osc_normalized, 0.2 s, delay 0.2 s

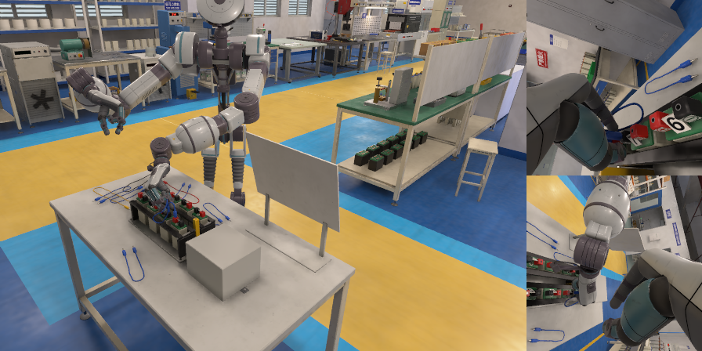R 749 -342 425, 65 16 -74, -11 99 12, 9, tips 21 37 154, 23 78 155, 9 54 92. L 888 -107 167, 34 53 -78, -92 34 -17, 10, tips 22 -37 154, 23 -79 155, 9 -55 92. Base. Camera 2112 278 920, -90 -1 -44, -3 100 3

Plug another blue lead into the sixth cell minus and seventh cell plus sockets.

[0.000, 0.000, 0.000, 0.000, 0.000, 0.000, 0.86, 0.000, 0.000, 0.000, 0.000, 0.000, 0.000, 0.000, 0.000, 0.000, -0.043, -0.065, 0.038, 0.000, 0.000, 0.000, 0.85, 0.000, 0.000, 0.000, 0.000, 0.000, 0.000, 0.000, 0.000, 0.000, 0.000, 0.000, 0.000]
